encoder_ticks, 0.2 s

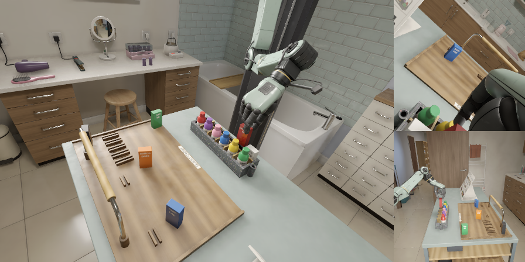R joints -52 5 112 -33 -97 45, 445 298 155, -1 -10 -100, 100 -9 0, 7, tips 20 38 148, 21 74 150, 8 53 76, -14 52 67. Torso joints 834. Base. Camera 966 550 527, -57 -55 -61, -75 65 12
1456,2106,3317,1668,942,2560,7,20,38,148,21,74,150,8,53,76,-14,52,67,834,0,0,2048

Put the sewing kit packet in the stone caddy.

1460,2098,3326,1674,951,2571,0,20,47,146,22,66,148,8,53,76,-14,52,67,834,0,0,2048
